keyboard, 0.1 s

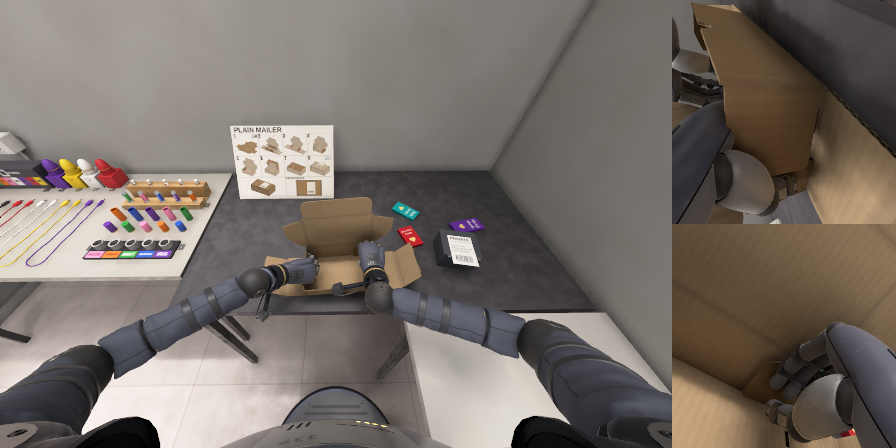R 85 618 420, -1 84 54, -2 -54 84, 8, tips 15 35 124, 21 59 125, 4 57 124, -12 60 122, -28 62 109. L -93 644 394, 4 63 77, -100 -5 9, 0, tips 11 -37 124, 21 -49 125, 5 -48 124, -12 -47 120, -27 -49 110. Base. Head 0 48. Camera 673, 0 74 67, 100 0 0

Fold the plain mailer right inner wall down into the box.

R> d5 r6 s8 k3 z3
